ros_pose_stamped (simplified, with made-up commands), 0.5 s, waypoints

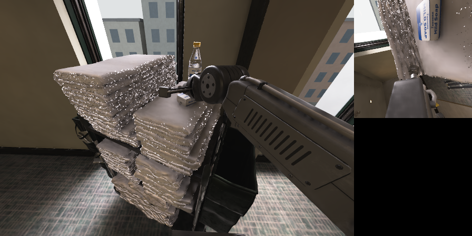R 432 162 1430, 81 44 -39, -24 -35 -90, 40. Base. Camera 28 155 1595, 82 3 -57, 4 -100 0
pose: {position: {x: 0.4316, y: 0.1616, z: 1.4296}, orientation: {x: -0.753, y: 0.356, z: -0.329, w: 0.445}}
gripper: {position: 0.0400}
base: {forward: 0.0000, left: 0.0000, turn_left: 0.000}

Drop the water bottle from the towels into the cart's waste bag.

pose: {position: {x: 0.5966, y: 0.0624, z: 1.4235}, orientation: {x: -0.585, y: 0.437, z: -0.408, w: 0.549}}
